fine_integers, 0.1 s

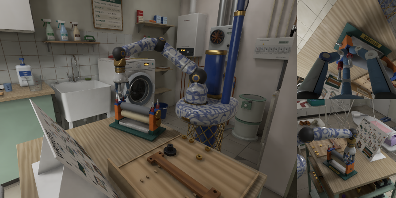R 487 -252 163, 0 2 -100, -23 97 2, 8, tips 0 -6 146, 14 7 147, -13 7 147. Base. Camera 1005 517 444, -66 -69 -30, -72 69 1
48673,-25182,16329,-3575,31204,393,790,0,-573,14605,1383,741,14728,-1257,708,14708,0,0,0

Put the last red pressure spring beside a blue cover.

48704,-25206,16298,-3569,31201,391,660,0,-670,14505,1291,742,14732,-1188,717,14713,-1,14,2
